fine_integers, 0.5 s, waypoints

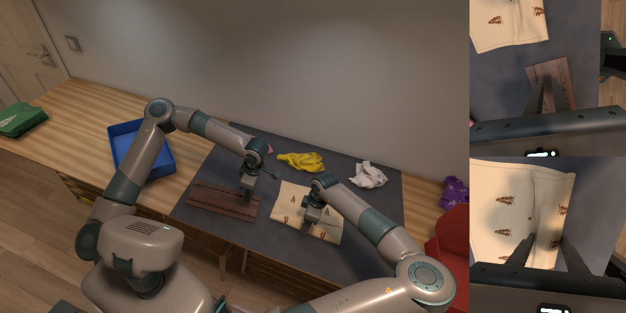R 561 -261 917, 0 0 -100, -99 -14 0, 64. L 513 -27 984, 0 1 -100, -99 -15 0, 20. Base. Camera -1 -242 1820, 59 33 -74, 52 -85 3
56105,-26053,91682,-23700,20561,26,6357,51316,-2743,98367,-23769,20467,36,2018,0,0,0

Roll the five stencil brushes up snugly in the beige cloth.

55459,-26156,91690,-23727,20582,70,5199,51322,-2739,98364,-23769,20468,34,2018,0,0,0
